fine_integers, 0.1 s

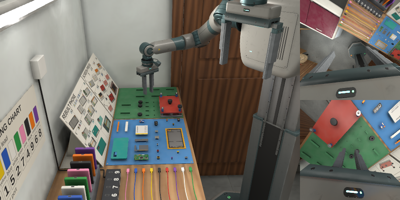R 216 -658 102, 0 1 -100, 100 -1 0, 36. L 500 152 562, 0 0 -100, 0 -100 0, 128. Base. Camera 1152 577 843, -54 -70 -46, -79 62 -2
21551,-65797,10181,-22235,-22037,-78,3612,49979,15186,56222,-31413,-14,19,12800,0,0,0

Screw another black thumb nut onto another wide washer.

23032,-70578,7436,-20328,-24009,-39,3612,49978,15187,56215,-31416,-20,17,12800,-7,0,-4
